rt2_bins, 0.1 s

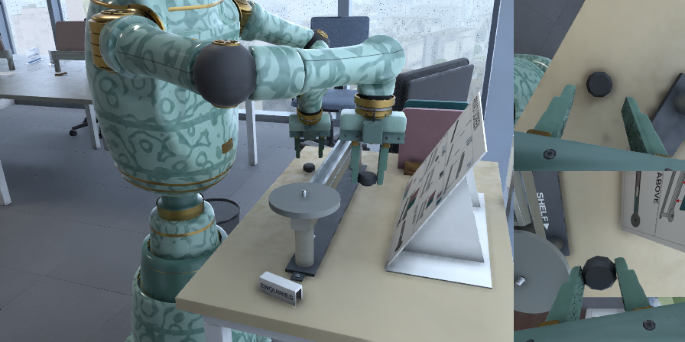R 515 -165 196, -4 -4 -100, 98 19 -4, 35. L 280 267 64, -9 29 -95, 95 31 0, 53. Base. Camera 644 -1009 559, -35 85 -38, 93 37 -4

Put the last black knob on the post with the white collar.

0 123 124 133 128 128 150 255 128 128 128 128 128 128 132 128 128 128
